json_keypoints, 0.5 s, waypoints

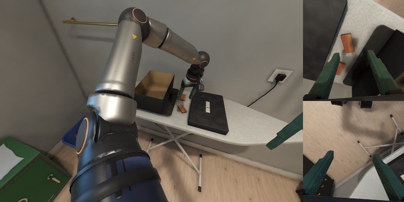R 346 36 1193, 0 0 -100, 0 100 0, 80. L 453 450 1009, 3 18 -98, -97 25 1, 56. Camera 76 77 1402, 32 69 -64, 91 -42 0
{"right": {"points": [345.8, 36.0, 1313.1, 345.9, -13.9, 1193.1, 346.0, 86.1, 1193.1]}, "left": {"points": [449.1, 428.5, 1126.5, 416.3, 459.8, 1009.1, 489.9, 440.9, 1008.1]}}

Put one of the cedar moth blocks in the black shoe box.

{"right": {"points": [345.7, 36.1, 1313.1, 345.7, -13.8, 1193.1, 345.8, 86.2, 1193.2]}, "left": {"points": [475.1, 450.8, 1047.1, 441.4, 480.1, 929.5, 516.4, 468.2, 929.5]}}
